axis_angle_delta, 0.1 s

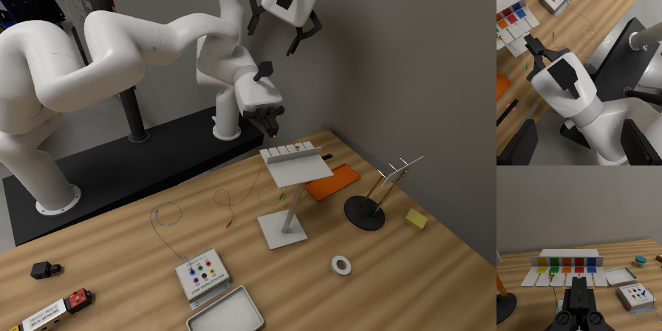R 464 165 267, 94 -31 -14, -32 -95 0, 1. L 357 232 409, -5 -39 -92, -80 -54 27, 89. Camera 790 -192 634, -50 47 -73, 61 79 9

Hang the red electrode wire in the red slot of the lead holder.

right position: 0.0 0.0 0.0; rotation: -0.11 0.97 -0.21 0.1; gripper: 0.0
left position: 0.0 0.0 0.0
